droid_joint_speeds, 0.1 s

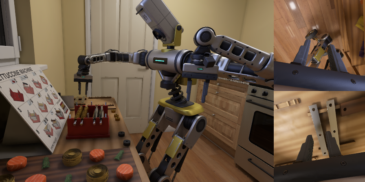R joints 93 69 -98 102 -92 82 -38, 437 -355 80, 5 -1 -100, 95 -32 5, 28. L joints 121 100 -92 142 -70 111 -94, 220 340 197, 0 0 -100, 64 -77 0, 40. Torso joints 340. Base. Camera 709 703 341, -53 -82 -22, -84 54 5

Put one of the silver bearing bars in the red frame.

[-0.09, 0.03, -0.02, -0.15, 0.06, -0.04, -0.19, 0.74, 0.00, 0.00, 0.01, 0.01, 0.01, 0.00, 0.01, 0.64, 0.000, 0.000, 0.000, 0.00]
